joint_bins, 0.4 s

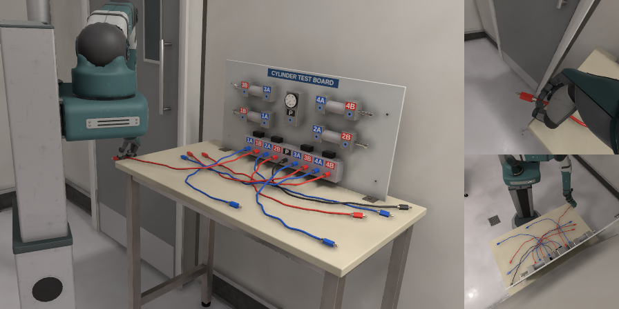R joints -71 72 92 -17 40, 217 561 841, -35 17 -92, 76 63 -17, 0, tips 18 35 107, 20 53 109, 6 44 75. Torso joints 824. Base. Camera -115 -1030 1396, 43 85 -31, 90 -43 5

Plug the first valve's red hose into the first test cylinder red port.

128 128 128 128 128 0 131 149 114 131 113 113 128 128 125 128 128 128 128
